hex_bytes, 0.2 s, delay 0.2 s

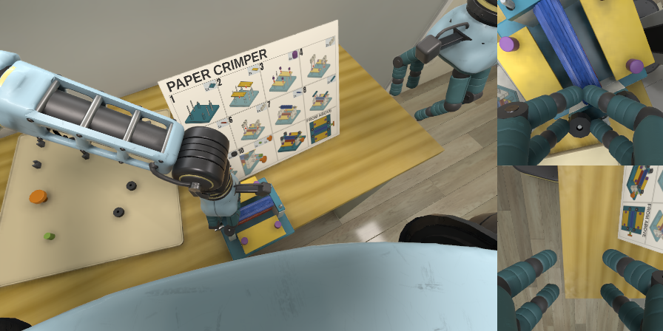R 273 297 275, 0 100 0, -45 0 89, 40, tips 19 -28 131, 19 28 131, -19 28 131, -19 -28 132. L -44 504 151, 8 100 -1, -4 0 -100, 0, tips 19 9 128, 19 -5 126, -19 -17 130, -19 17 130. Base. Head -13 63. Camera 602, 0 89 45, 100 0 0

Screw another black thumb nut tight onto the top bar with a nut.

800800800800800800A54800800800800800800800800800800800800800800800800800800CE680088582780074883680073F8408008C1840800800800800800
